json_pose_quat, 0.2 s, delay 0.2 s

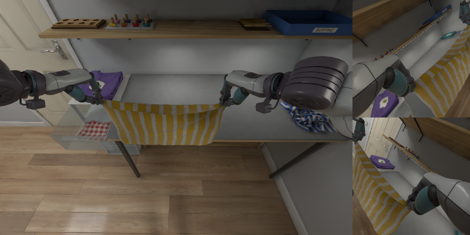R 548 -181 1147, 26 13 -96, 87 41 29, 0, tips 19 50 153, 31 58 153, 3 60 154. L 555 291 1149, 25 -13 -96, -86 42 -29, 0, tips 17 -51 153, 29 -57 153, 3 -61 154. Base. Head 0 49. Camera 162 0 1493, 66 0 -75, 0 -100 0
{"right": {"position": [0.548, -0.181, 1.147], "rotation": [0.078, 0.530, 0.835, 0.125], "gripper": 0.000, "thumb": [0.019, 0.050, 0.153], "index": [0.031, 0.058, 0.153], "middle": [0.003, 0.060, 0.154]}, "left": {"position": [0.555, 0.291, 1.149], "rotation": [0.073, -0.523, 0.840, -0.126], "gripper": 0.000, "thumb": [0.017, -0.051, 0.153], "index": [0.029, -0.057, 0.153], "middle": [0.003, -0.061, 0.154]}, "base": [0.000, 0.000, 0.000], "head": [-0.001, 0.850]}

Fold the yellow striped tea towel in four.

{"right": {"position": [0.547, -0.181, 1.098], "rotation": [0.079, 0.530, 0.835, 0.126], "thumb": [0.027, 0.087, 0.135], "index": [0.028, 0.036, 0.142], "middle": [0.007, 0.048, 0.148]}, "left": {"position": [0.555, 0.290, 1.100], "thumb": [0.026, -0.089, 0.134], "index": [0.028, -0.037, 0.142], "middle": [0.007, -0.048, 0.147]}, "head": [0.000, 0.848]}
